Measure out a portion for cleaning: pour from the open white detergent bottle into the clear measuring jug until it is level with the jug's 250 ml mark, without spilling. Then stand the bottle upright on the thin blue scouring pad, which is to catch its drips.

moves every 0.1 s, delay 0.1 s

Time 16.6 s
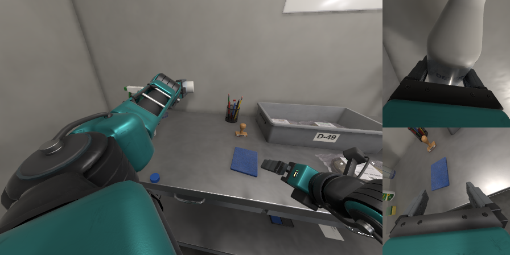C530 R565579317501561580585541467094e595569211 L490553471536502593494400505075e479528350

hold
hold
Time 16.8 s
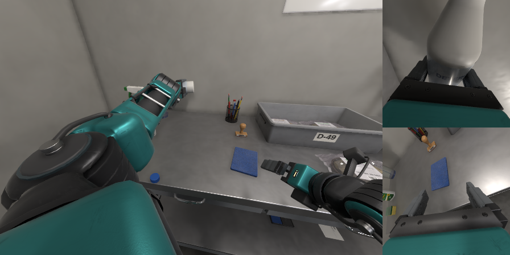C530 R565579317501561580585541467094e595569211 L490553471536502593494400505075e479528350

hold
hold
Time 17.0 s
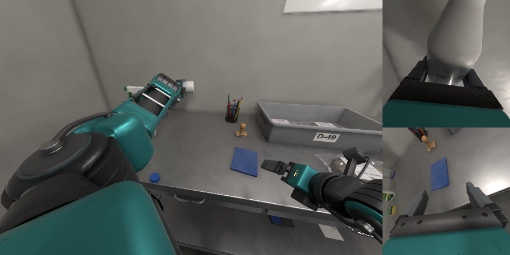C530 R565579317501561580585541467094e595569211 L490553471536502593494400505075e479528350

hold
hold
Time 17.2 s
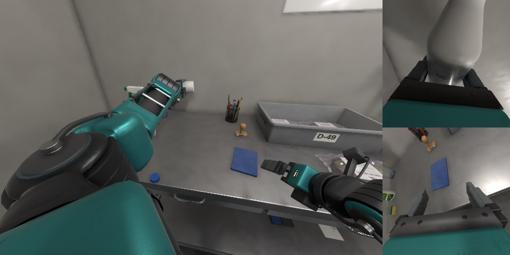C530 R565579317501561580585541467094e595569211 L490553471536502593494400505075e479528350

hold
hold
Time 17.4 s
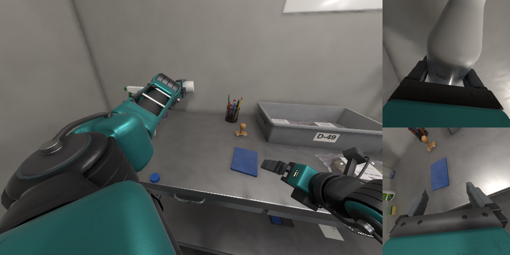C530 R565579317501561580585541467094e595569211 L490553471536502593494400505075e479528350

hold
hold
